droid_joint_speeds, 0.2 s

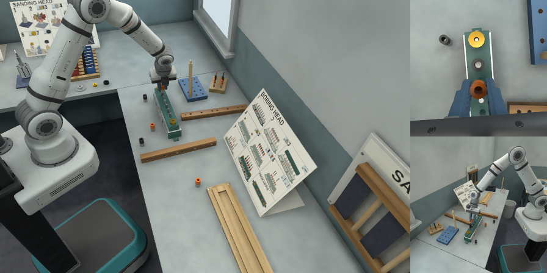R joints 4 34 109 31 34 88, 598 30 146, 13 28 -95, 90 -44 -1, 20. Torso joints 552. Base. Camera -95 -858 1019, 51 45 -73, 69 -72 4

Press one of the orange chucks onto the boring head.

[0.00, 0.12, 0.02, 0.12, -0.12, -0.14, 1.00, 0.000, 0.000, 0.000, 0.00]
